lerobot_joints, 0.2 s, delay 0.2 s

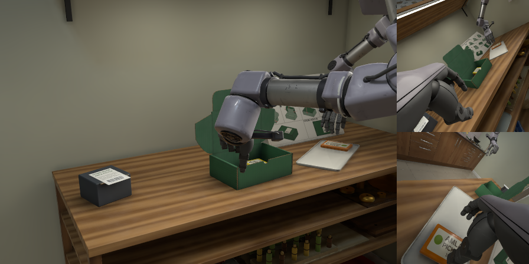R joints -37 63 79 117 -59 -119, 154 -538 91, 1 1 -100, 22 98 1, 82, tips 15 -2 124, 25 95 125, 5 96 126, -15 96 121, -38 94 107. L joints -27 43 120 91 -54 -71, 299 241 198, 13 -35 -93, -31 87 -37, 21, tips 15 -21 124, 23 -72 125, 5 -44 74, -11 -40 66, -27 -38 59. Torso joints 611. Base. Camera 9 1108 525, 41 -87 -27, -91 -42 -3
{"right_j1.pos": -36.9, "right_j2.pos": 62.9, "right_j3.pos": 78.9, "right_j4.pos": 116.7, "right_j5.pos": -58.6, "right_j6.pos": -118.8, "right_grip.pos": 86, "right_thumb_x.pos": 14.5, "right_thumb_y.pos": -1.8, "right_thumb_z.pos": 124.5, "right_index_x.pos": 25.0, "right_index_y.pos": 95.5, "right_index_z.pos": 125.3, "right_middle_x.pos": 5.0, "right_middle_y.pos": 95.7, "right_middle_z.pos": 125.5, "right_ring_x.pos": -15.2, "right_ring_y.pos": 96.4, "right_ring_z.pos": 121.3, "right_little_x.pos": -38.1, "right_little_y.pos": 94.4, "right_little_z.pos": 106.9, "left_j1.pos": -27.2, "left_j2.pos": 42.9, "left_j3.pos": 120.2, "left_j4.pos": 91.4, "left_j5.pos": -54.3, "left_j6.pos": -70.7, "left_grip.pos": 22, "left_thumb_x.pos": 14.9, "left_thumb_y.pos": -21.5, "left_thumb_z.pos": 124.4, "left_index_x.pos": 22.7, "left_index_y.pos": -72.0, "left_index_z.pos": 125.5, "left_middle_x.pos": 5.0, "left_middle_y.pos": -43.6, "left_middle_z.pos": 74.2, "left_ring_x.pos": -11.3, "left_ring_y.pos": -40.2, "left_ring_z.pos": 65.8, "left_little_x.pos": -27.1, "left_little_y.pos": -37.7, "left_little_z.pos": 59.2, "t1.pos": 610.6, "forward.pos": 0.0, "left.pos": 0.0, "turn_left.pos": 0.0}

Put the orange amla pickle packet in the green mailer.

{"right_j1.pos": -34.0, "right_j2.pos": 60.9, "right_j3.pos": 74.5, "right_j4.pos": 114.3, "right_j5.pos": -62.4, "right_j6.pos": -120.8, "right_grip.pos": 86, "right_thumb_x.pos": 14.6, "right_thumb_y.pos": -1.8, "right_thumb_z.pos": 124.5, "right_index_x.pos": 24.6, "right_index_y.pos": 95.7, "right_index_z.pos": 125.3, "right_middle_x.pos": 5.0, "right_middle_y.pos": 95.9, "right_middle_z.pos": 125.5, "right_ring_x.pos": -14.9, "right_ring_y.pos": 96.5, "right_ring_z.pos": 121.2, "right_little_x.pos": -37.6, "right_little_y.pos": 94.8, "right_little_z.pos": 107.4, "left_j1.pos": -27.2, "left_j2.pos": 42.9, "left_j3.pos": 120.2, "left_j4.pos": 91.4, "left_j5.pos": -54.3, "left_j6.pos": -70.7, "left_grip.pos": 22, "left_thumb_x.pos": 15.0, "left_thumb_y.pos": -21.3, "left_thumb_z.pos": 124.2, "left_index_x.pos": 22.9, "left_index_y.pos": -71.8, "left_index_z.pos": 125.5, "left_middle_x.pos": 5.0, "left_middle_y.pos": -43.7, "left_middle_z.pos": 73.4, "left_ring_x.pos": -11.5, "left_ring_y.pos": -40.5, "left_ring_z.pos": 65.6, "left_little_x.pos": -27.1, "left_little_y.pos": -37.8, "left_little_z.pos": 59.2, "t1.pos": 610.7, "forward.pos": 0.1, "left.pos": 0.1, "turn_left.pos": 0.0}
